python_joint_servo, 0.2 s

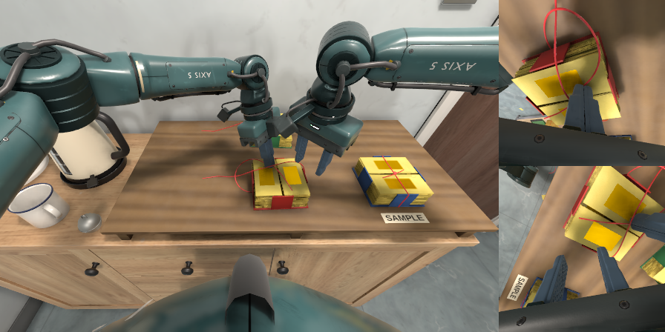R joints 110 37 -100 113 -80 86 -61, 417 -124 989, 9 -2 -100, 70 71 5, 40. L joints 99 6 -105 67 -57 76 112, 482 -49 927, -22 -24 -94, 84 -54 -6, 0. Torso joints 354. Base. Head 0 45. Camera 111 0 1284, 71 0 -71, 0 -100 0
right.servo_j([1.913, 0.649, -1.747, 1.967, -1.400, 1.498, -1.072])
right.gripper.move(0.040)
left.servo_j([1.719, 0.111, -1.838, 1.173, -1.002, 1.320, 1.960])
left.gripper.move(0.000)
torso.move(0.354)
base.move(0.000, 0.000, 0.000)
head.move(0.001, 0.785)

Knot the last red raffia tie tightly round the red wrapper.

right.servo_j([1.939, 0.631, -1.775, 2.064, -1.493, 1.487, -1.228])
left.servo_j([1.718, 0.111, -1.839, 1.174, -1.003, 1.319, 1.960])
torso.move(0.355)
head.move(0.003, 0.785)
